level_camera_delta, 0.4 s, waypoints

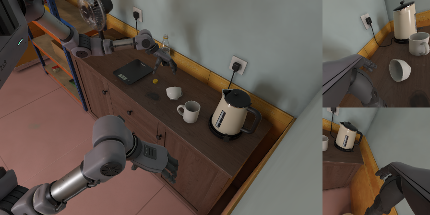R 0 617 308, 0 100 0, 100 0 4, 96, tips 15 -12 123, 26 105 124, 5 106 125, -16 106 122, -40 102 103. L 47 792 983, 2 98 -22, -100 0 -9, 96, tips 15 13 123, 26 -105 124, 5 -106 125, -11 -40 66, -27 -37 59. Base. Camera 907, 3 74 67, 100 -4 0

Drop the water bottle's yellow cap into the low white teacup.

R500500500 L552501447482501498499t500499500i500500500m500500500r500500500l500500499 B500500500
